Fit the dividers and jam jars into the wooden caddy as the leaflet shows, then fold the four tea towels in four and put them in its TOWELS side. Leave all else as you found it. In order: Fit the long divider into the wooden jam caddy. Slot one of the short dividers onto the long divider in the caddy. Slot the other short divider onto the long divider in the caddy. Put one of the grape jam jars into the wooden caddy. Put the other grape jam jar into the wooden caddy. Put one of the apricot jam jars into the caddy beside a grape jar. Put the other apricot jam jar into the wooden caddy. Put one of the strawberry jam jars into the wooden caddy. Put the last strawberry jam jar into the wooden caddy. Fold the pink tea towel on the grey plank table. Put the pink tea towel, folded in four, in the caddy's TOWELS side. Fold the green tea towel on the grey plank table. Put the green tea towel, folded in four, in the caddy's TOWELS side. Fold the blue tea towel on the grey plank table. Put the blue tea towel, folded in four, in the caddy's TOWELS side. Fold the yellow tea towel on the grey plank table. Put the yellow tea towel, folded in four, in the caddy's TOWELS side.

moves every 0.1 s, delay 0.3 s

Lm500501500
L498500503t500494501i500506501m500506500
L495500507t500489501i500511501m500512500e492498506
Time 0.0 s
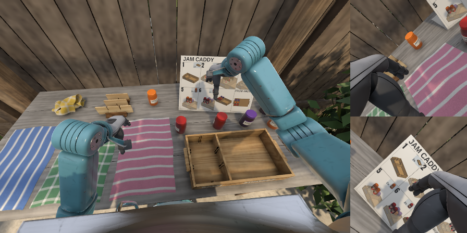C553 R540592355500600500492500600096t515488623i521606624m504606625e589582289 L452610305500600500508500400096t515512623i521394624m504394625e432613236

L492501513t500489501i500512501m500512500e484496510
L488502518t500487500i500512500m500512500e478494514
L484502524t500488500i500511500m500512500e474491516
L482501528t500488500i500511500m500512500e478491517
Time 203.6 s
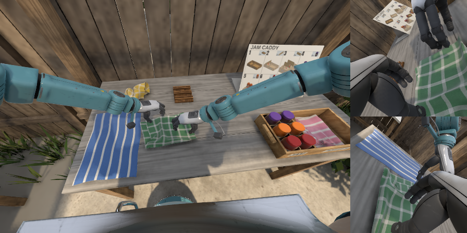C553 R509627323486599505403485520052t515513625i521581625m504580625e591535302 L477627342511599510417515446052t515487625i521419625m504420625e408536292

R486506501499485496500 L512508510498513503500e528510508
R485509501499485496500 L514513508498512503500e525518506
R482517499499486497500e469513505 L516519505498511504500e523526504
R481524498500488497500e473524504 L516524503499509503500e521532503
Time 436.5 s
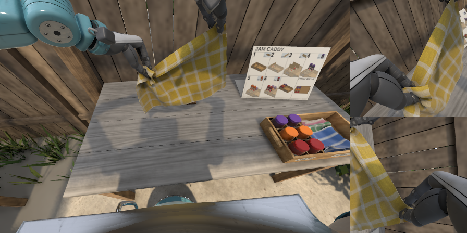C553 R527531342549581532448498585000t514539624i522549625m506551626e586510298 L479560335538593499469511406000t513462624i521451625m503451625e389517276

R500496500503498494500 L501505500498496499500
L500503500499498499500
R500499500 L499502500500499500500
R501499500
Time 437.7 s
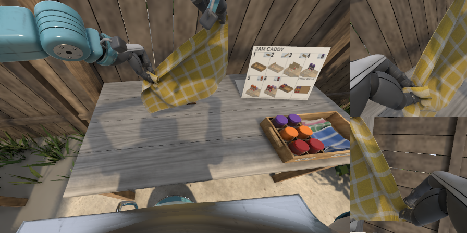C553 R527527342561567543442500582000t514539624i522549625m506552627e583504296 L480564335543590501483509402000t513462624i522451625m503451625e390519277

hold
hold
hold
hold
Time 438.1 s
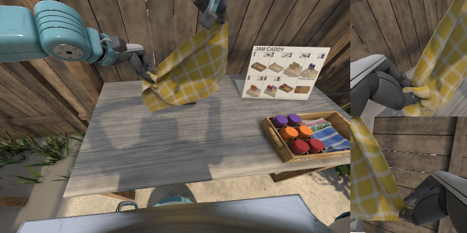C553 R527527342561567543442500582000t514539624i522549625m506552627e583504296 L480564335543590501483509402000t513462624i522451625m503451625e390519277

hold
hold
hold
Lt506468485i497521489m502508495
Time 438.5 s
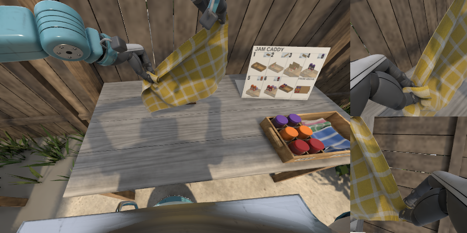C553 R527527342561567543442500582000t514539624i522549625m506552627e583504296 L480564335543590501483509402000t513462624i522451625m503451625e390519277

Lt504484493i499507496m501497499
Lt502507499i500486500m501482501
Lt502519500i500477501m500476501
Lt502523501i499477500m502479500
Lt501516501i499482500m501488500
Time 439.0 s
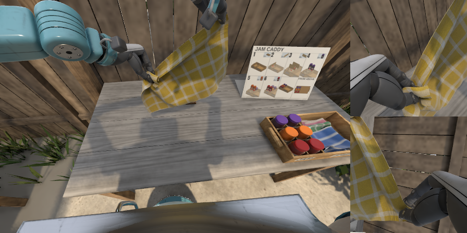C553 R527527342561567543442500582000t514539624i522549625m506552627e583504296 L480564335543590501483509402000t513462624i522451625m503450625e390519277

Lt500506500i499493499m501496500
Li500498500
Li500501500
Lt500499500
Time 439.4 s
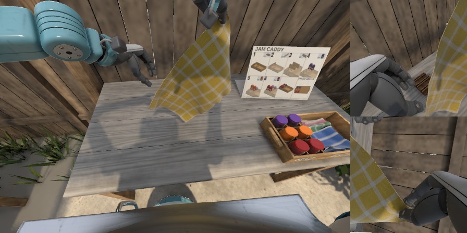C553 R527527342561567543442500582000t514539624i522549625m506552627e583504296 L480565335543590500483509402039t515480624i521427625m504426625e390519277

hold
hold
hold
hold
